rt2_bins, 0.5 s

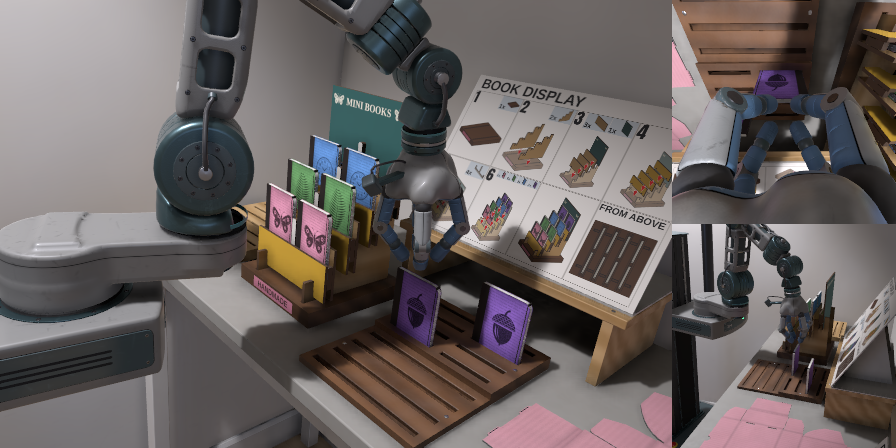R 527 -103 160, 15 3 -99, 58 81 12, 28, tips 0 -24 158, 24 0 158, 0 24 157, -24 0 157. Base. Camera 2 -690 492, 50 79 -36, 86 -51 8

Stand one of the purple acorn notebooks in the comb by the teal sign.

0 129 125 94 128 127 128 209 128 128 128 128 128 128 128 128 128 128 128 128 128 128 128
